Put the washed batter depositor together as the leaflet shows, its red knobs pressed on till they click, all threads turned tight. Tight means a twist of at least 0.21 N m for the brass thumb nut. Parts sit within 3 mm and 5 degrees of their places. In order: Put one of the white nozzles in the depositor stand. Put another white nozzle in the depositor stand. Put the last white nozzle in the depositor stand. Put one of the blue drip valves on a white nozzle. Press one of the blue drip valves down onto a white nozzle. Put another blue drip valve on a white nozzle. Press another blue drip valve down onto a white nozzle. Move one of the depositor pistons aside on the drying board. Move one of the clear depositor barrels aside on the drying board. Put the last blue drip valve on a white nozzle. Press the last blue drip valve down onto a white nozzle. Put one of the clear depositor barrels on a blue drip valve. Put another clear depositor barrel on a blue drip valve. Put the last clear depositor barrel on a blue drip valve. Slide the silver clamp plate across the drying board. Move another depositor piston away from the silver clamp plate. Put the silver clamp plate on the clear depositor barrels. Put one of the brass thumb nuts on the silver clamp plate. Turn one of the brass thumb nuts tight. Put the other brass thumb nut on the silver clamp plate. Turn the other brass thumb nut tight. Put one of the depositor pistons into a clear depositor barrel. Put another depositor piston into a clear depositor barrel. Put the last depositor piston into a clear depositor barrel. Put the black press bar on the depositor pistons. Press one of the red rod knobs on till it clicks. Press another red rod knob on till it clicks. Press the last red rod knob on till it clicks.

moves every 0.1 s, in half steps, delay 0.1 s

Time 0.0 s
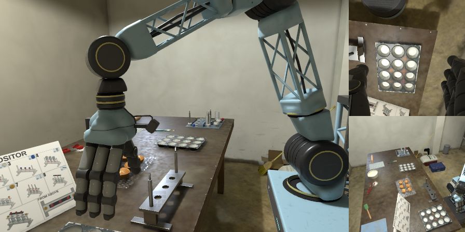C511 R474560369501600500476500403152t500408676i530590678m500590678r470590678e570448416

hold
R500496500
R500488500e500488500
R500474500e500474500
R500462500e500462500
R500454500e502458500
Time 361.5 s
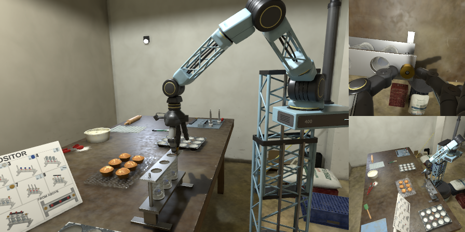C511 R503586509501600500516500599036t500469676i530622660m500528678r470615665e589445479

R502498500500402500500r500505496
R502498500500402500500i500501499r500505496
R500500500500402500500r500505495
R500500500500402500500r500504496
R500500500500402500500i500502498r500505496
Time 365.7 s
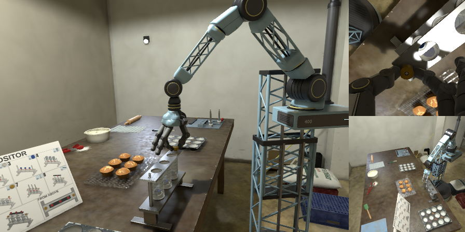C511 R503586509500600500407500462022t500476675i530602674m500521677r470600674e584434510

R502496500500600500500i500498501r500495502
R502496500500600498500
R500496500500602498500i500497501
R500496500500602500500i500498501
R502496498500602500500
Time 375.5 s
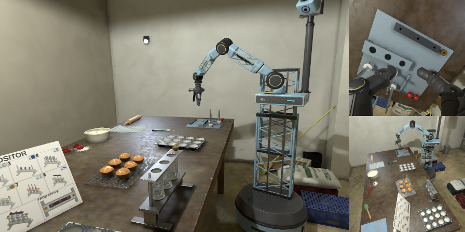C511 R554587842501600499483501599041t500467675i530624657m500531678r470625657e604454763

R496548567502456500500
R498548567502456500500
R498550567502456502500
R496548567502456502500
R496546567500456502500
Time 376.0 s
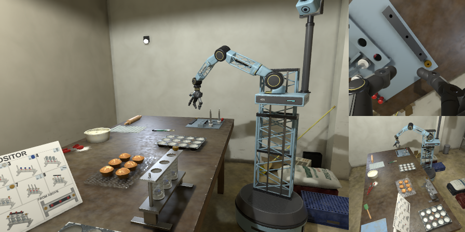C511 R553599858501600499448501585041t500467675i530624657m500531678r470625657e604465777

R496548565500456500500
R496548565502458502500
R498544559502460502500
R500540547502468502500
R499538535502478502500
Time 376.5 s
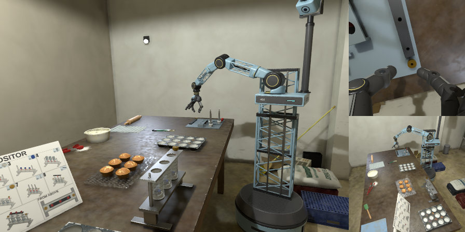C511 R552611875500600499419501558041t500467675i530624657m500531678r470625657e607482793

R498536520502488500500
R498530508
R500518500500498500500
hold
hold
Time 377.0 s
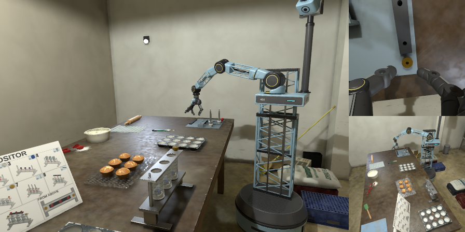C511 R551620880500600499412501548041t500467675i530624657m500531678r470625657e607491799

R500514500
R498530500
R500540500
R500542498
R500536498
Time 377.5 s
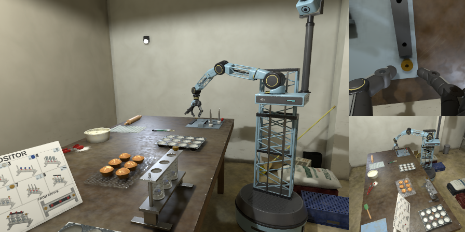C511 R551626880500600499412501548041t500467675i530624657m500531678r470625657e607496800

R500528498
R500514500
hold
R500498500
hold
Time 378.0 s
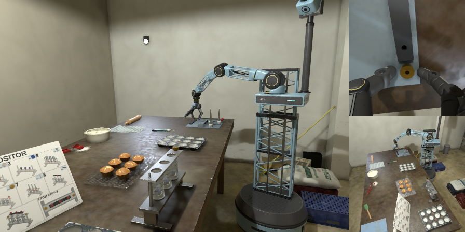C511 R551631880500600499412500548041t500467675i530624657m500531678r470625657e607499800

Rt500501500m500498500
Rt500504500m500495500
Rt500508500m500492500
Rt500510500m500495500
Rt500504500m500495500
Rt500504500m500495500
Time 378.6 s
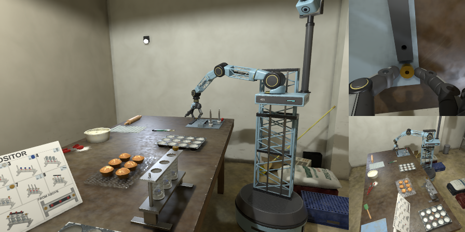C511 R551631880500600499412500548027t500474676i530624657m500525678r470625657e607499800

Rt500503499i500499501m500493498
Rt500511496i500494505m500482493r500496503
Rt500519492i500493506m500472487r500492506
Rt500520492i500492506m500471487r500493506
R500496500t500520493i500492506m500470487r500492506
R498480498i500492506r500492506
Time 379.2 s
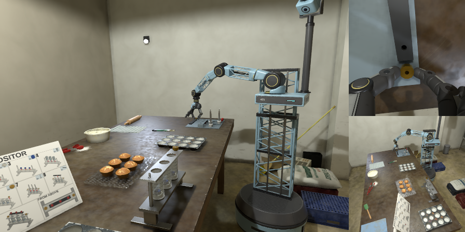C511 R551631880500600499412500548023t500476675i530616663m500522677r470618663e607499800

R497462493t500519493i500492505r500492506
R490446479502494500500i500492505r500492505
R480440461500488500500i500492505r500492505
R465432435500482500500i500492505
R454430417500478500500i500492504r500494503
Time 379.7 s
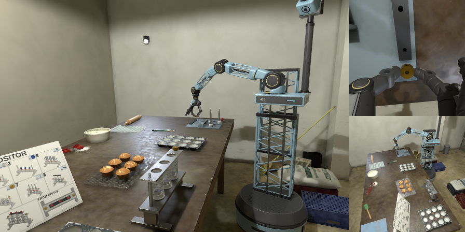C511 R548621876500600500410500544023t500476675i530606671m500522677r470606671e606490796

R449428405500474500500
R447430401498472498500i500495502r500496502
R445432400498472498500i500496502r500496502
R445432400498472500500
R445432400500472500500
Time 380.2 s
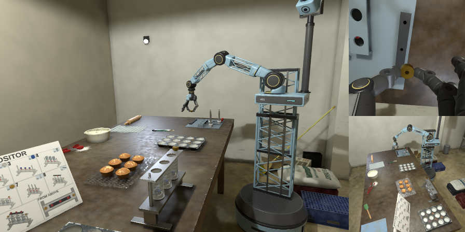C511 R535603852500600500402500522023t500476675i530596676m500522677r470599675e603471781

R447432401500472500500r500497501
R444434398498472500500
R445436400498472498500
R444438400500472498500
R444440398500472500500
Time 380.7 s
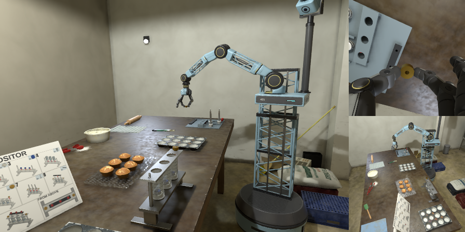C511 R521585825500600500400500496023t500476675i530594677m500522677r470595676e602459765

R444440396498472500500
R446442399498472500500
R444444400500472500500
R449450405500474500500
R458458419500478500500
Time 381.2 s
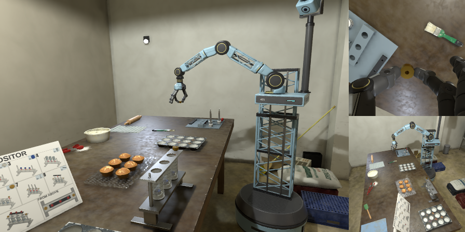C511 R505570798500600500405500470023t500476675i530594677m500522677r470595676e600453751

R465466435498482500500
R474474451498486500500
R480484467500490500500
R491492484
hold
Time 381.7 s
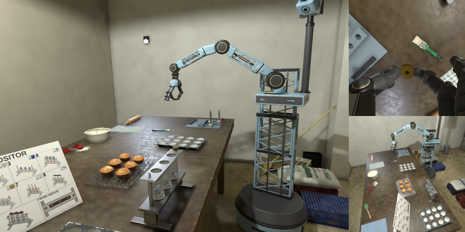C511 R496561782501600500411500455023t500476675i530594677m500522677r470595676e599452744

R500498500
hold
hold
B503500502
B509500505
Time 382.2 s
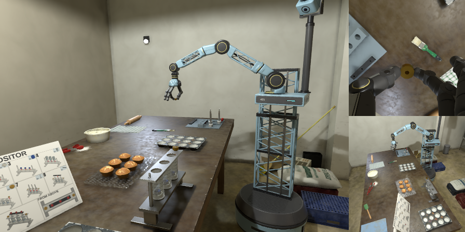C511 R496561781500600500411500455023t500476675i530594677m500522677r470595676e599452744

B516500509
B522500512
B528500516
B534501519
B540501523
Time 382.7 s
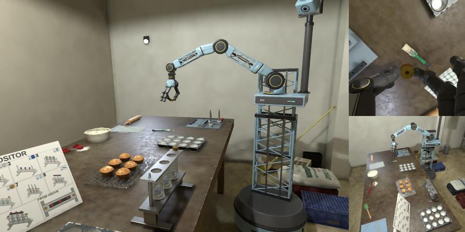C511 R488561763500600499413500451023t500476675i530594677m500522677r470595676e593452733

R499500494 B546501525
B551501528
B555501532
R501498496 B559502535
B564502538
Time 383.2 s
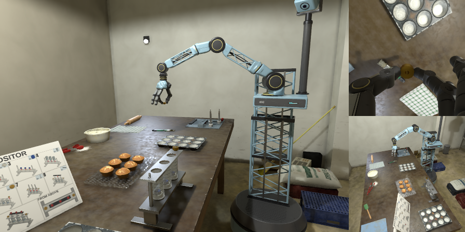C511 R472561717500600499419500442023t500476675i530594677m500522677r470595676e580452700

B567502539
B569503540
B571503542
B573503541
B575503542
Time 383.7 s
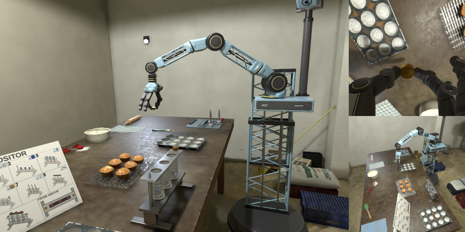C511 R459561649501600500428500430023t500476675i530594677m500522677r470595676e568452650

B575503544
B575503543
B574503543
B573503542
B571503541
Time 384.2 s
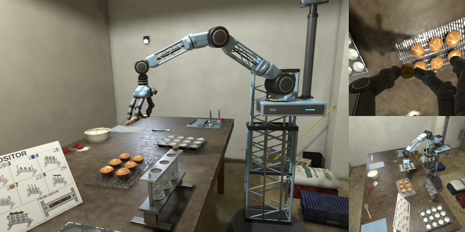C511 R455561575501600500441500420023t500476675i530594677m500522677r470595676e563452594

B568503539
B565503537
B562502535
B558502533
B554502531
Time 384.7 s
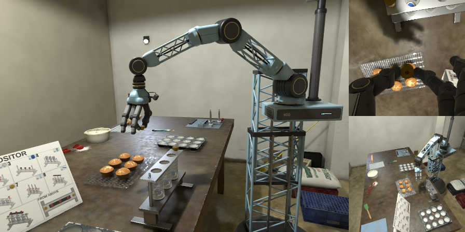C511 R464561505501600500454500411023t500476675i530594677m500522677r470595676e568452535

B549502528
B544501524
B538501521
B532501519
B526501516
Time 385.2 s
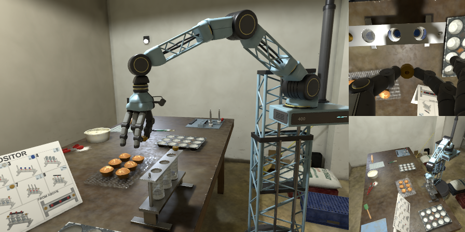C511 R473561467501600500461500408023t500476675i530594677m500522677r470595676e574452509

R499498504 B520501511
R499498506498500500500 B513501507
B507501503
hold
hold
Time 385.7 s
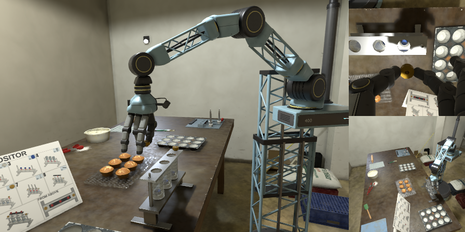C511 R476561455501600500464500407023t500476675i530594677m500522677r470595676e577452496

hold
R505506487500496500500 B500500500
R510514471500492500500
R514522454500490500500
R516528444500488500500
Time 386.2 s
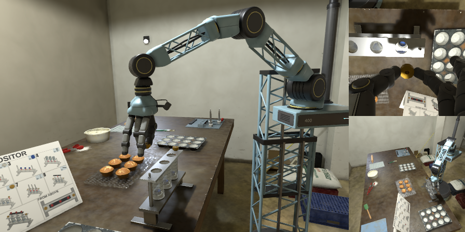C511 R477563451501600499467500405023t500476675i530594677m500522677r470595676e577453495

R517530448500488500500
R515530458500490500500
R509528475500494500500
R502526488
R498514498500498502500
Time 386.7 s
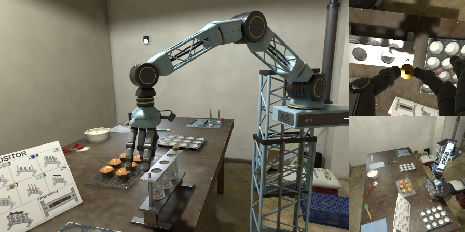C511 R481571441501600500475500403023t500476675i530594677m500522677r470595676e576458489

hold
hold
R502498500
R502502500
R500514500498500498500
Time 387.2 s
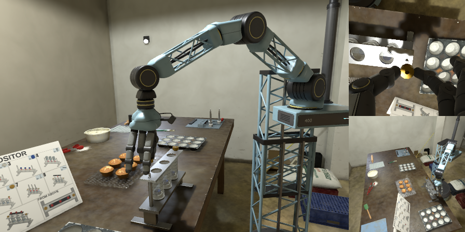C511 R481572440500600500476500403023t500476675i530594677m500522677r470595676e576459489

R500528500499500496500
R498538502497500493500
R498538500497500493500
R498528500
R500520500
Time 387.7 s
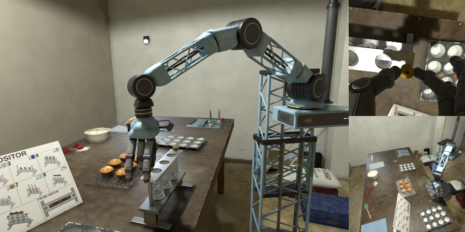C511 R480580440505600498476499403023t500476675i530594677m500522677r470595676e573464489

R500512500
R502512502
R500514500
R500514500
R500508500
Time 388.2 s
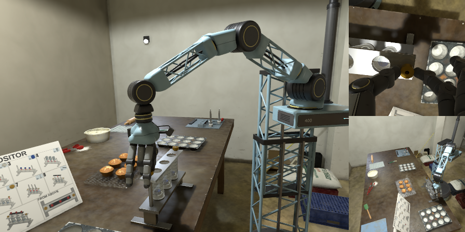C511 R480584440505600498476499403023t500476675i530594677m500522677r470595676e571467489

hold
hold
hold
hold
R502500498503520505500
R505500497505544507500
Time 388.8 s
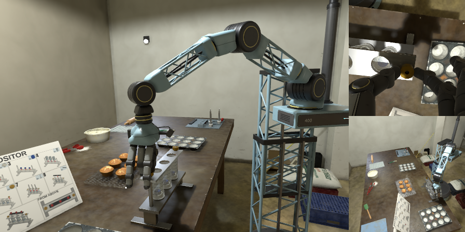C511 R480585440505600498475499403023t500476675i530594677m500522677r470595676e571467489

R505500495503566507500
R503500497502582502500
R503498497500590500500
R503500497500592500500
R503500497500594500500
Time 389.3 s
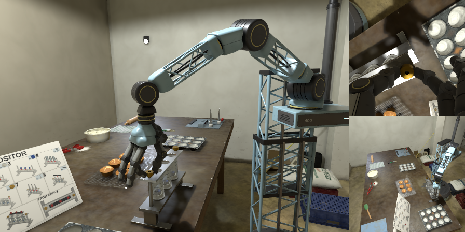C511 R480585440500600500419500441023t500476675i530594677m500522677r470595676e576466482

R503500497500594500500
R501500496498592500500
R501500496498592500500
R501500496500592500500
R501500494500592500500
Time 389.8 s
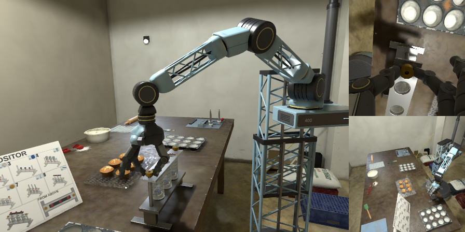C511 R481585441500600500403500523023t500476675i530594677m500522677r470595676e580467475

R501500494500592500500
R501500496498592500500
R501500494500592500500
R501500496500590500500
R501500496500590500500
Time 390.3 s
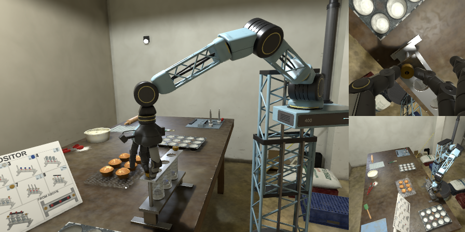C511 R481585440500600500454500589023t500476675i530594677m500522677r470595676e584471468

R501500496498590500500
R499500496498588500500
R501500496500588500500
R501500496500588500500
R500500498500588500500
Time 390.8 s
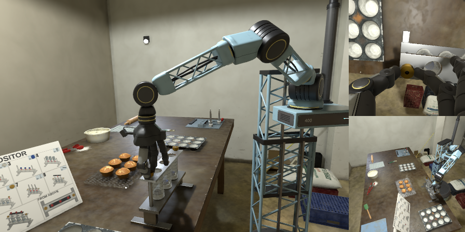C511 R481585440500600500534500594023t500476675i530594677m500522677r470595676e587475463

R500500498500588500500e511522478
R500500498500590500500
R500500498500586500500
R502500498498576500500
R502500498498560500500
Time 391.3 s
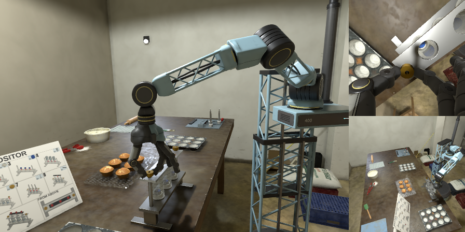C511 R480585440500600501591499541023t500476675i530594677m500522677r470595676e589480458

R502500498500534500500
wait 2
Rm500472488
R502500500t500509497m500486495
R502500502t500499500m500499500
Rm500501500
R500500502500496500500
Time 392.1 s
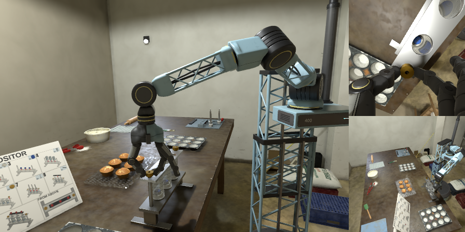C511 R480585440500600500598499520024t500475675i530594677m500523678r470595676e590481456

R500500500500490500500t500500499m500501500
R500500500500478500500t500499500m500501500
R502500500500452500500t500496500m500503500
R500500500500426500500m500504500e496488511
R500498502500412500500m500502500
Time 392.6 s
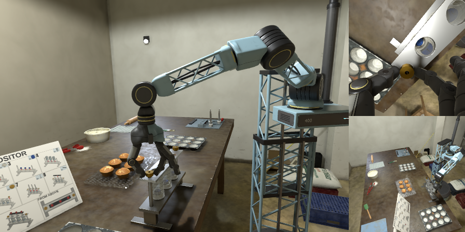C511 R481585440501600500592499539030t500473675i530594677m500525678r470595676e589480457

R500498500500410500500i500514493m500501500r500514493
R500498502500410500500i500517491r500517491
R500500500500410502500i500517490m500501500r500520487
R500500500500412502500i500515490r500515490
R502500500500412500500i500513490r500512490
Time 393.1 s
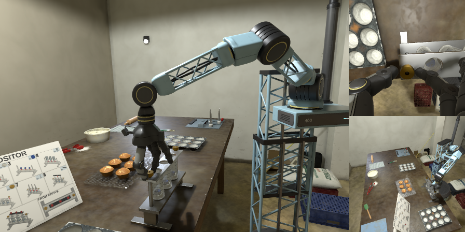C511 R480585440500600500534500594034t500470675i530610668m500528678r470611668e587475462

R502498500500410500500i500510492r500508494
R500498502500410500500t500499500r500505496e490488518
R500498500500412500500
R500500498500412500500i500501499
R500498500500412500500
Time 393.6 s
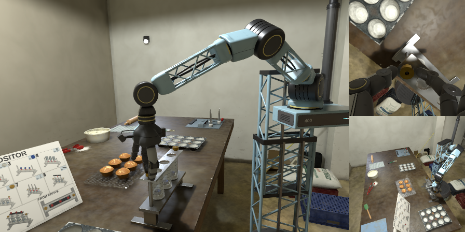C511 R480585440500600500446500584036t500469675i530624657m500528678r470625657e583471469

R502498502500410500500
R502498502500410500500
R500500500500410500500
R500500500500410500500i500502498
R500500500500408500500
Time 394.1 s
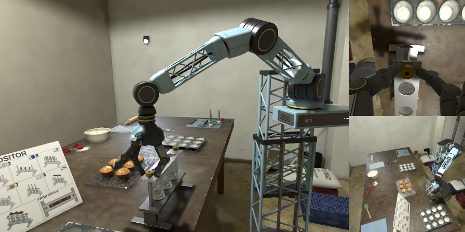C511 R480585440500600500403500524036t500469676i530623658m500528678r470625657e581468474

R502498500500408500500
R500498500500408500500
R500500500500408500500
R500500500500408500500
R502500500500406500500
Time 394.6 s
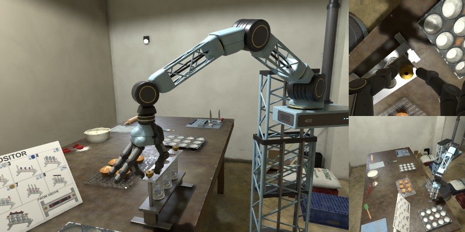C511 R480585440500600500424500435036t500469676i530623659m500528678r470625657e576466483

R502498502500406500500
R500500500500408500500
R500500502500408500500
R500500500500408500500
R500498500500408500500
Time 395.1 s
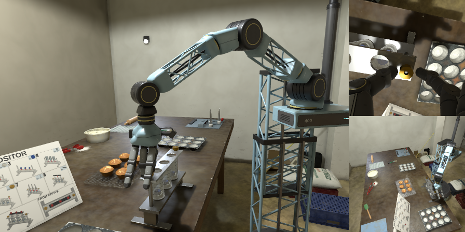C511 R481585440501600500492500400036t500469676i530623659m500528678r470625657e572465489

R500498500500408500500
R502500500500408500500
R502500502500408500500
R502500500500408500500
R500500500500408500500
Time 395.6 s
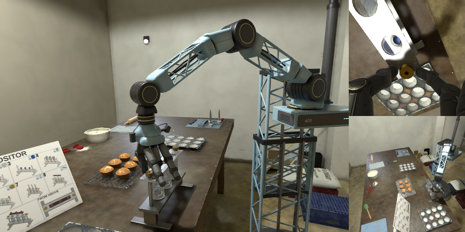C511 R481585440501600500576499435036t500469676i530623659m500528678r470625657e568466497

R500500500500408500500
R500500500500408500500
R500500500500420500500
R500500500500436500500
R500500500500462500500
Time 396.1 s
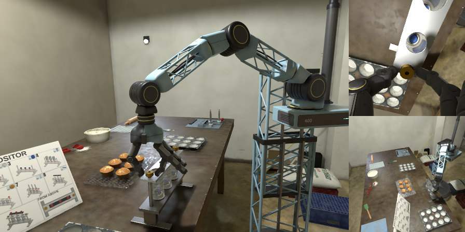C511 R481585440501600500600499504036t500469676i530623659m500528678r470625657e565467502

R502500498500486500500
R502500500
hold
hold
hold
Rt500502500i500502498m500497500
